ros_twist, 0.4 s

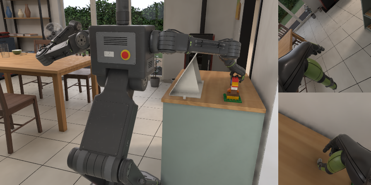R 567 -570 872, 33 5 -94, 13 -99 0, 19, tips 15 23 124, 15 70 126, 6 43 74, -10 40 66, -22 39 60. L 388 444 1028, 0 0 -100, -100 0 0, 96, tips 15 12 123, 21 -106 124, 4 -106 125, -13 -107 122, -28 -104 102. Base. Camera -1017 -465 1265, 89 33 -31, 35 -94 0

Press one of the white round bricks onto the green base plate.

right_twist: {linear: {x: 0.000, y: 0.003, z: -0.089}, angular: {x: 0.00, y: 0.00, z: 0.00}}
right_gripper: {position: 0.020}
right_thumb: {thumb_x: 0.000, thumb_y: 0.000, thumb_z: 0.000}
right_index: {index_x: 0.000, index_y: 0.000, index_z: 0.000}
right_middle: {middle_x: 0.000, middle_y: 0.000, middle_z: 0.000}
right_ring: {ring_x: 0.000, ring_y: 0.000, ring_z: 0.000}
right_little: {little_x: 0.000, little_y: 0.000, little_z: 0.000}
left_twist: {linear: {x: 0.001, y: 0.000, z: 0.000}, angular: {x: 0.00, y: 0.00, z: 0.00}}
left_gripper: {position: 0.096}
left_thumb: {thumb_x: 0.000, thumb_y: 0.000, thumb_z: 0.000}
left_index: {index_x: 0.000, index_y: 0.000, index_z: 0.000}
left_middle: {middle_x: 0.000, middle_y: 0.000, middle_z: 0.000}
left_ring: {ring_x: 0.000, ring_y: 0.000, ring_z: 0.000}
left_little: {little_x: 0.000, little_y: 0.000, little_z: 0.000}
cmd_vel: {linear: {x: 0.000, y: 0.000}, angular: {z: 0.000}}
